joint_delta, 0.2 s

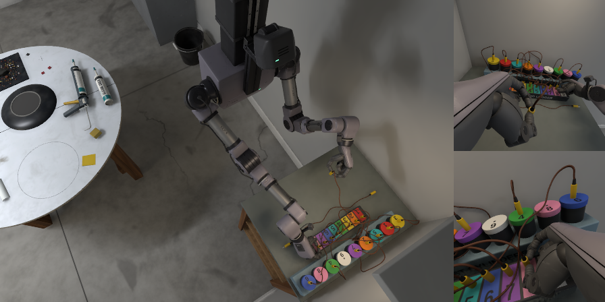R joints 56 -13 33 7 -39 49, 796 -46 51, 24 69 -68, 89 -43 -12, 0, tips 14 35 109, 22 55 109, 5 45 63, -12 43 56, -28 40 50. L joints 29 -3 120 23 -103 48, 562 146 206, 8 -71 -70, -96 -24 13, 0, tips 15 -36 108, 22 -57 110, 5 -46 62, -12 -43 56, -28 -40 51. Torso joints 513. Base. Camera 659 -432 1367, -33 19 -92, 50 86 -1

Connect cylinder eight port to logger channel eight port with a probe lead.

R498500492504504499500t506527481i498477481m500500500r500499500l500500501 L500500502500498501501t502493497i499508495m500500500r500500500l500501501 B500500500
